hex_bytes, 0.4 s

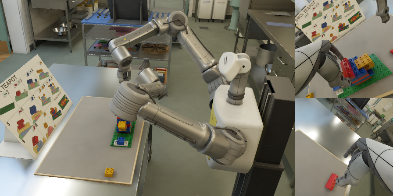R -108 694 1326, 0 100 0, 5 0 100, 45, tips 12 9 134, 16 93 136, 6 47 80, -10 43 71. L -88 738 1121, 0 100 1, 100 0 -7, 38, tips 12 -13 134, 16 -86 135, 7 -48 68, -11 -46 61. Base. Camera 1702, 2 50 87, 100 -3 0

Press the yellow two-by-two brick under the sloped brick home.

8018048058008008008477FA7BA7FE8018388058008008008008008008027FB7F6800800800C657C78E48407DE72884A800800800800800800800800800
